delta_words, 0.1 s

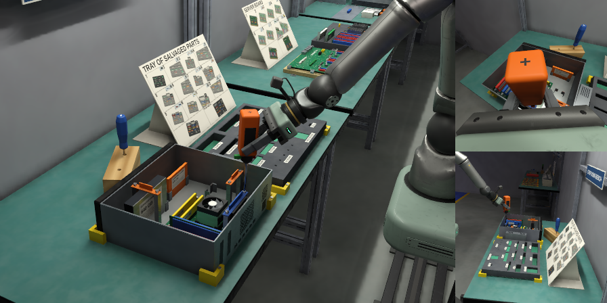R 62 570 1062, -79 60 -10, -13 0 99, 42. Base. Camera 800, 2 49 87, 100 -3 0

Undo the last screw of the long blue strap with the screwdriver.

R left 1 down 7 tipaway 0 close 10
